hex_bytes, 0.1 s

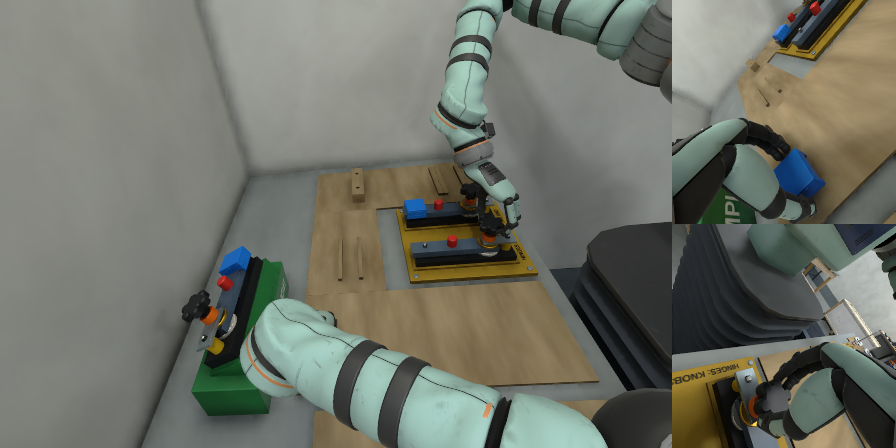R 234 416 509, 0 100 1, 46 1 -89, 33, tips 13 15 104, 21 61 105, 6 61 105. L -67 478 304, -1 100 0, -4 0 -100, 53, tips 13 -6 105, 20 -72 105, 5 -72 105. Base. Camera 501, -7 60 79, 99 11 0

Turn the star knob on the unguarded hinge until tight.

7F88088017E17F5973C6F80080D8008008008008027F3800800800800800800800549800800800800800800800800800800800800
